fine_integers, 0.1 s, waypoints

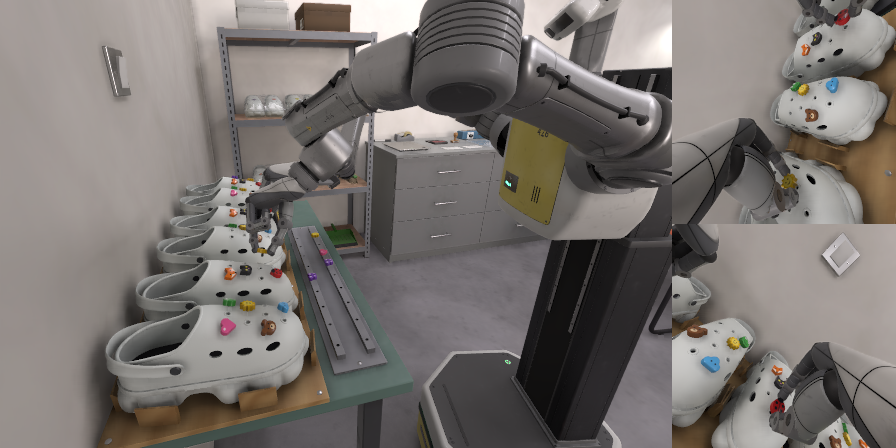R 743 -122 126, 43 -7 -90, 89 18 41, 9, tips 16 33 134, 17 66 136, 7 48 68, -11 47 60. L 714 129 130, 19 44 -88, -95 31 -5, 9, tips 16 -33 134, 17 -67 136, 7 -49 68, -11 -46 60. Camera 586 732 430, -3 -92 -39, -100 3 -1
74280,-12215,12632,17738,20867,3263,855,1560,3261,13420,1715,6635,13581,731,4837,6757,-1086,4698,6022,71437,12943,12971,-15961,21701,3487,897,1560,-3263,13424,1710,-6653,13598,708,-4907,6771,-1082,-4650,5989

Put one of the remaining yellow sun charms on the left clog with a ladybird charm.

74597,-12363,11928,18359,20254,3259,0,1657,4346,13120,1855,5557,13214,722,4786,6836,-1085,4706,6024,71707,13261,12363,-16020,21819,3382,0,1645,-4483,13137,1873,-5450,13248,705,-4921,6780,-1080,-4654,5981
